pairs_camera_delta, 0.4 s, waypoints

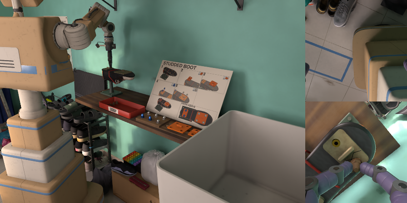R -279 -247 1575, 0 94 35, -6 -35 93, 8, tips 0 -12 145, 0 12 146. L -743 9 1519, 0 94 35, 97 9 -24, 126, tips 0 75 146, 0 -74 147. Base. Camera 1269, 0 -94 -35

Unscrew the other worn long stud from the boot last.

R: position x=+0 y=+0 z=-1 rotation rx=+0.1 ry=-49.7 rz=-18.6 grip=-8 thumb thumb_x=+0 thumb_y=+8 thumb_z=-3 index index_x=+0 index_y=-14 index_z=-6 | L: position x=+0 y=+0 z=+0 | base forward=+0 left=+0 turn_left=+0.0
